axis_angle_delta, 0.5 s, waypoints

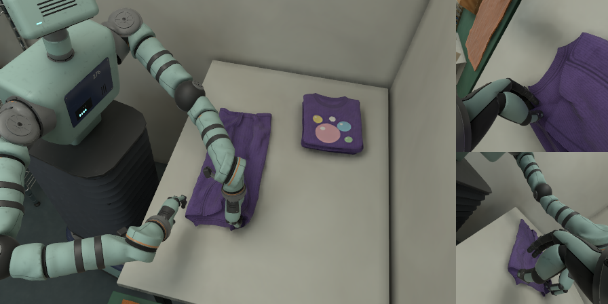R 464 -155 86, -1 38 -92, -3 92 38, 35, tips 12 15 104, 18 63 105, 3 64 105. L 601 -52 27, 4 47 -88, -31 84 44, 10, tips 13 -28 104, 18 -52 105, 3 -50 105. Base. Camera 820 -559 1018, -27 55 -79, 90 44 0

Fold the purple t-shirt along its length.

right position: 0.0 0.0 0.0; gripper: 3.6; thumb: 0.0 0.0 0.0; index: 0.0 0.0 0.0; middle: 0.0 0.0 0.0
left position: 0.0 0.0 -0.1; rotation: 0.36 0.28 0.89 0.4; gripper: 0.0; thumb: -0.1 -0.7 0.0; index: 0.0 0.7 0.0; middle: 0.0 0.9 0.0
base: 0.0 0.0 0.0
